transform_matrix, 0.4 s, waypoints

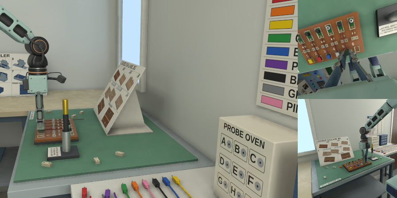R 360 107 65, 0 0 -100, 0 -100 0, 13. Base. Camera 396 -974 374, 33 92 -20, 94 -33 3
matrix: 1.000 -0.001 0.001 0.360 -0.001 -1.000 0.004 0.107 0.001 -0.004 -1.000 0.065; gripper: 0.013
base: 0.000 0.000 0.000

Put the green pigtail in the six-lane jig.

matrix: 1.000 -0.002 0.001 0.359 -0.002 -1.000 0.004 0.106 0.001 -0.004 -1.000 0.061; gripper: 0.005
